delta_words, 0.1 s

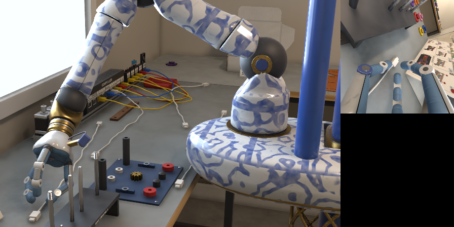R -264 488 948, -13 58 -81, -90 -41 -15, 25, tips 0 -22 147, 15 9 145, -19 12 147. Base. Camera 527, 1 31 95, 100 -2 0

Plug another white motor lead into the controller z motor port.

R right 2 up 36 away 23 tipnear 1 cw 4 open 1t500502500i503502501m501499500 B500500500
